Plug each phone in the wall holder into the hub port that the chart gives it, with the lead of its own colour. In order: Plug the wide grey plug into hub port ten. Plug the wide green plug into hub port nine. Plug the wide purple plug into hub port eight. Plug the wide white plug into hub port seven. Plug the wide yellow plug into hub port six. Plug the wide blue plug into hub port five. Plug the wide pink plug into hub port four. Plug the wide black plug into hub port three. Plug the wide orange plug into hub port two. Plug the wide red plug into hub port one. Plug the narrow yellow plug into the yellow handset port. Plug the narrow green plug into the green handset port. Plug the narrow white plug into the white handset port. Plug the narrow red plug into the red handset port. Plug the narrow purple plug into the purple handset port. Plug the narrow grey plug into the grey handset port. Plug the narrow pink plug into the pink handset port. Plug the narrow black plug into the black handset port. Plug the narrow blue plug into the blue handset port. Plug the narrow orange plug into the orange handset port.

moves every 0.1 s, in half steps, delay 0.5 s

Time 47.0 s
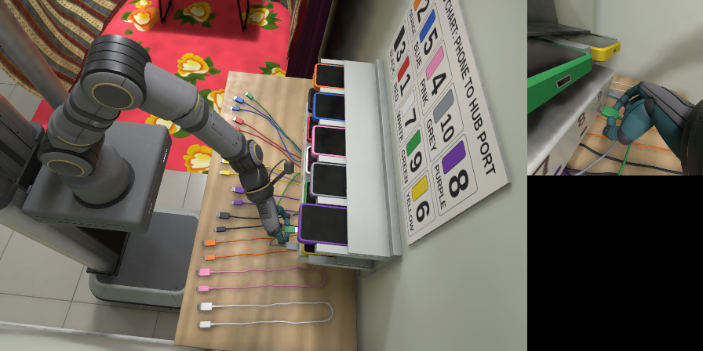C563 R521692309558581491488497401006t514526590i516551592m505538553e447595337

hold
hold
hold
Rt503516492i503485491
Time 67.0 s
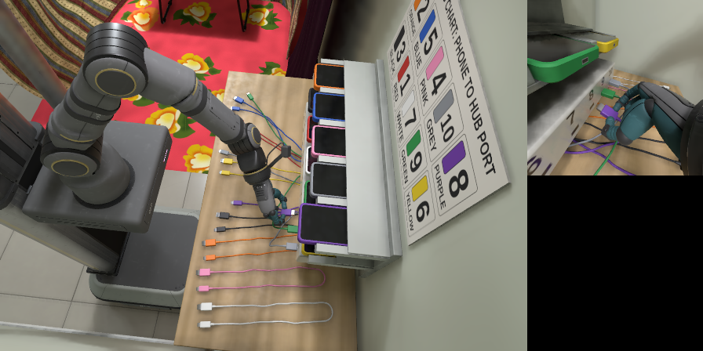C563 R519692319558581490485499401006t515525591i515549591m505537553e446594343

hold
hold
hold
hold
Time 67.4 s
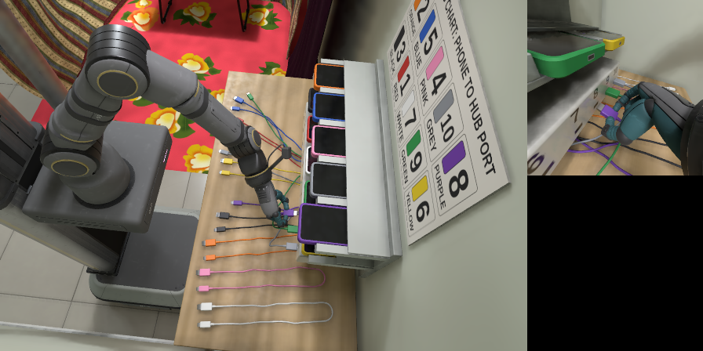C563 R521693319559581494491499400006t515525591i515549591m505537553e447595342

R503500497
R505500498
R508498496
R507496498
R506492500
R507490498
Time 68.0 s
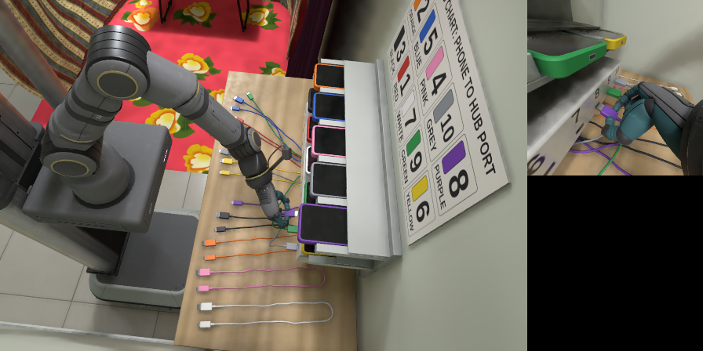C563 R521693319559581495492500400006t516525591i515549591m505537553e447595342

R508488496
R508490496
R507492498
hold
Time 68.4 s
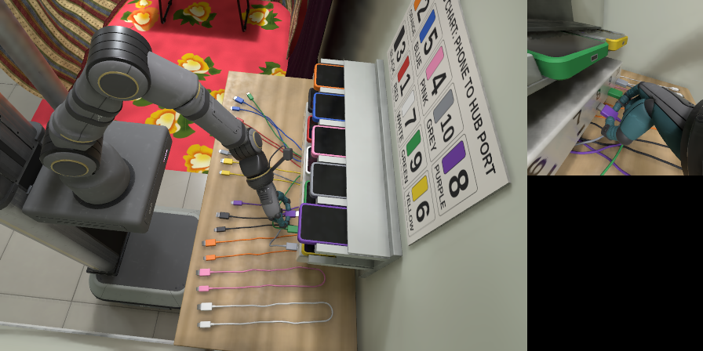C563 R522693319559581495491500400006t515525591i515549591m505537553e447595342

hold
hold
Rt501513493i502490494
hold
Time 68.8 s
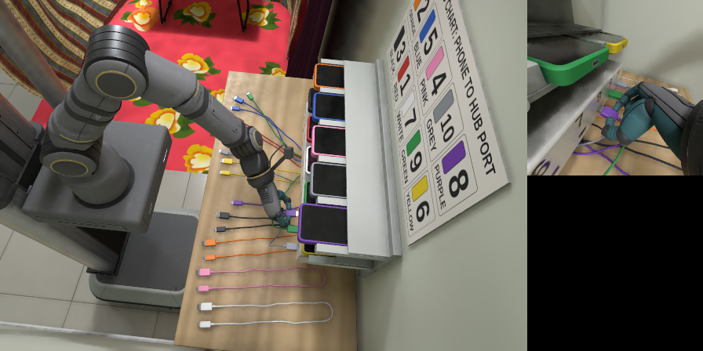C563 R522692319559581495491500400006t515524591i515549591m505537553e446595342

hold
R507498498t501515492i503488493
R508496496t501518490i503484490
R511496498t502519490
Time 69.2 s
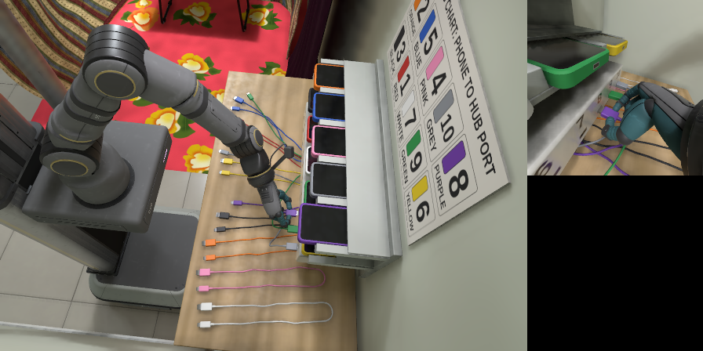C563 R522691319559581495491500400006t515524591i515549591m505537553e446594342

R513496498t502519489
R515500499i503483489
R515500499
R517502500t504518490
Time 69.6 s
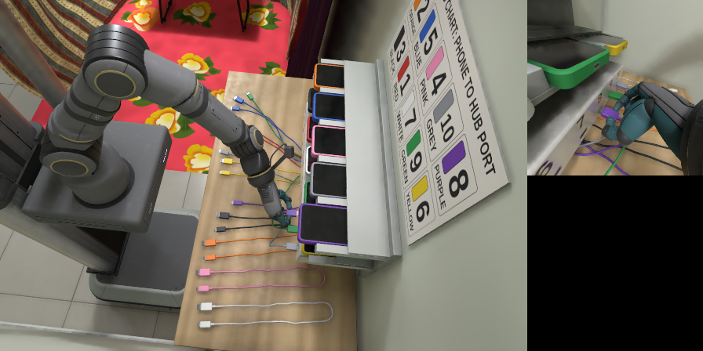C563 R522691319559581495491500400006t515525591i515549591m505537553e446594342

R519500500
R516502501
hold
hold
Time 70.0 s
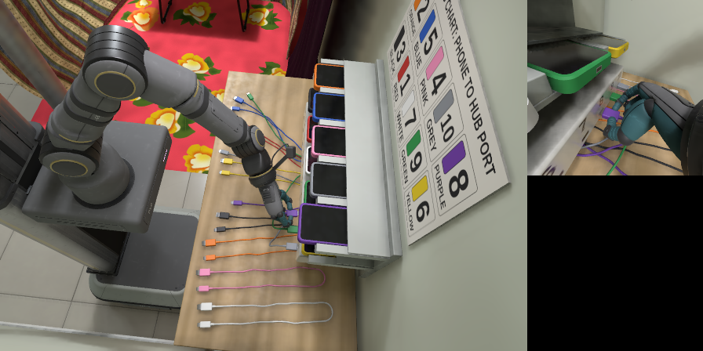C563 R523691319559581494491500400005t513526590i516550592m505537553e446594342

hold
R514502503t505519490i504481487
R513502505t505519489i504481486
R516502503
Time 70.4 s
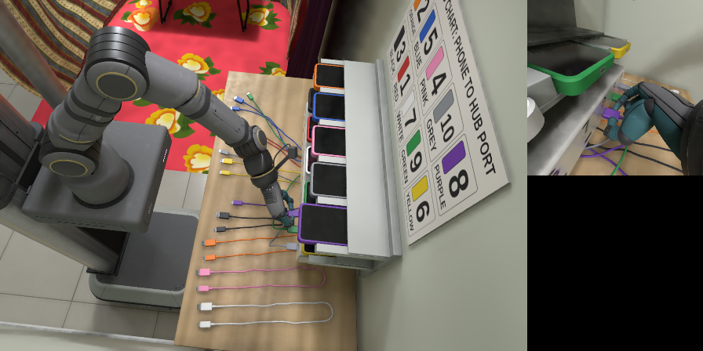C563 R524691319559581494491500400005t513526590i516550592m505537553e447595342

R515502501
R516502501
hold
hold
hold
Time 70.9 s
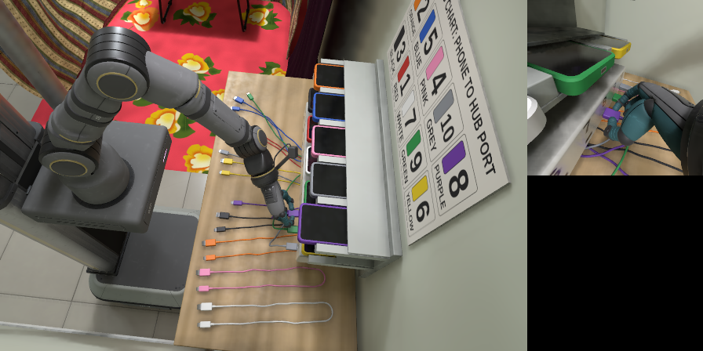C563 R524691319559581494491500400005t512526590i515550592m505537553e447595342

hold
R510500501t502510495i502489494
R504500499t500501500i500499500
R504498501t500499500i500501500
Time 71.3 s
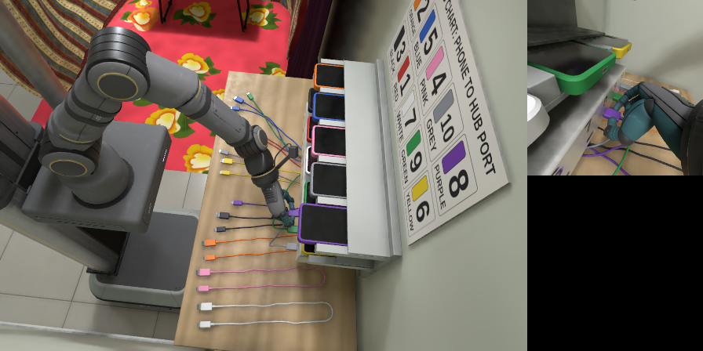C563 R524691319559581494491500400005t512526590i515550592m505537553e447595342

R502498501t500498500i500501500
R500494500t501497500i500502500
R498488499t500496500i500502500
R492482499t500494500i499507499m500499503
R483478500t501497500i499506499m500500505
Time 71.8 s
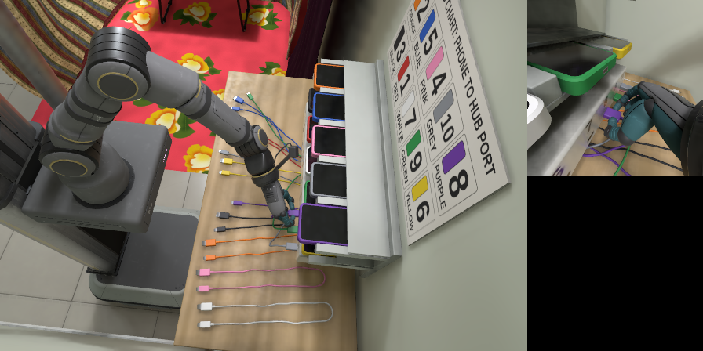C563 R525691319559581495491500400006t512526590i515551592m505537553e447595342

R461470497499500502500t502499500i500504499m500500505
R437464491496502505500m500500505
R420468468488506521500t501501500i500499500m500500505
R415478441479510542500
